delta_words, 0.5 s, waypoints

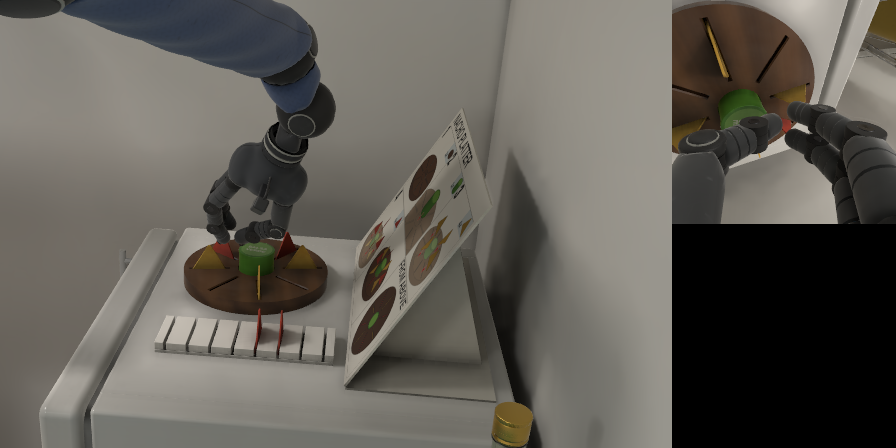R -118 513 1152, -37 84 39, -91 -41 2, 3, tips 0 -13 176, 15 12 178, -15 12 178. Camera 607, 2 39 92, 100 -6 0

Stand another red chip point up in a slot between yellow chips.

R right 52 down 1 near 159 tipaway 1 cw 35 tipright 1 open 1t500500500i500500500m500500500
